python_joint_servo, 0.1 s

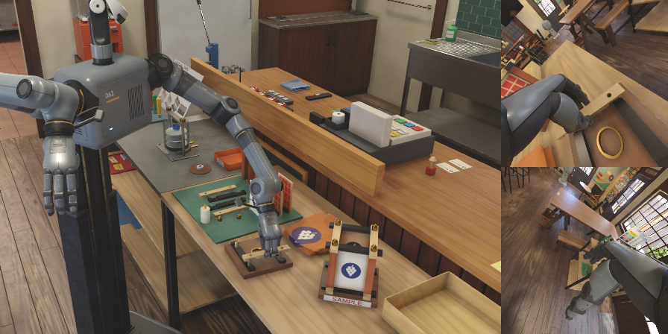R joints 74 133 -68 114 -94 72 -124, 418 -504 554, 0 0 -100, 64 -77 0, 96, tips 17 -13 122, 29 106 123, 6 107 125, -18 107 121. L joints 44 41 -75 56 -85 21 151, 590 140 73, -4 2 -100, -78 62 4, 19, tips 16 -28 124, 25 -64 124, 6 -64 125, -13 -42 56. Torso joints 888. Base. Camera 1274 -1203 1149, -44 78 -45, 87 50 2
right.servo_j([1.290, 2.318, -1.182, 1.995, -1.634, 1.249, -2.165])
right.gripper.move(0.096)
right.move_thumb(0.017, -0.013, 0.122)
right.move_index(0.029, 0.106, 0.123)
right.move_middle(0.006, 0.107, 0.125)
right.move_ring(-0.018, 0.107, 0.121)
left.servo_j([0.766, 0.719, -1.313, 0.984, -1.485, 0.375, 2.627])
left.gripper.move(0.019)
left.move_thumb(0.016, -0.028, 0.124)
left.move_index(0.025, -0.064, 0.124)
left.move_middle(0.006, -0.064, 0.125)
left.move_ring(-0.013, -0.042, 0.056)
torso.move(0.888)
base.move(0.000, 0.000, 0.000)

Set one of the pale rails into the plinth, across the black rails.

right.servo_j([1.290, 2.318, -1.182, 1.995, -1.633, 1.249, -2.166])
left.servo_j([0.750, 0.704, -1.305, 0.965, -1.478, 0.357, 2.605])
left.gripper.move(0.005)
left.move_thumb(0.017, -0.040, 0.121)
left.move_index(0.025, -0.059, 0.123)
left.move_middle(0.006, -0.059, 0.123)
